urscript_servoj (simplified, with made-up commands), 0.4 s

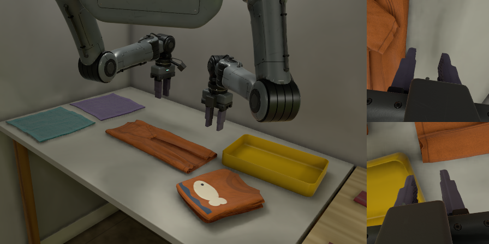R joints -34 10 -15 128 -1 -92 -126, 222 -187 131, 0 0 -100, 58 82 0, 36. L joints 13 -7 -23 83 -13 -98 91, 464 29 142, 0 0 -100, 80 -59 0, 36. Torso joints 608. Base. Camera -871 -133 612, 91 5 -40, 8 -100 6
right: servoj([-0.5935, 0.1806, -0.2564, 2.2285, -0.0162, -1.6134, -2.1992])
right: rq_move(157)
left: servoj([0.2230, -0.1306, -0.3992, 1.4559, -0.2337, -1.7170, 1.5840])
left: rq_move(159)
set_torso([0.608])
set_base([0.000, 0.000, 0.0000])

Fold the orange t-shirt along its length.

right: servoj([-0.6083, 0.1544, -0.2349, 2.2103, -0.0209, -1.5692, -2.2319])
left: servoj([0.0315, -0.0618, -0.4639, 1.6939, -0.3148, -1.7658, 1.4828])
set_base([0.000, 0.000, 0.0006])
